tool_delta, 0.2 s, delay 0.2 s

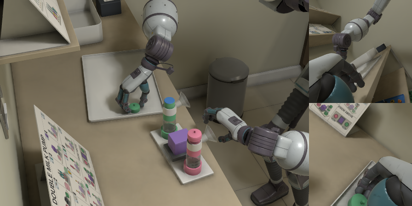R -96 1187 1430, -2 100 0, -91 -2 -42, 37, tips 21 29 153, 33 86 154, 9 86 154. L 209 1173 1274, -36 81 45, 52 58 -63, 62, tips 22 -16 153, 34 -99 155, 9 -99 155. Base. Camera 1213, -1 64 77, 100 1 0

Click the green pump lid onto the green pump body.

R504499483500500498483t504536489i498481495m499481493 L500500500500500500499t500501500i500500500m500500500 B500500500
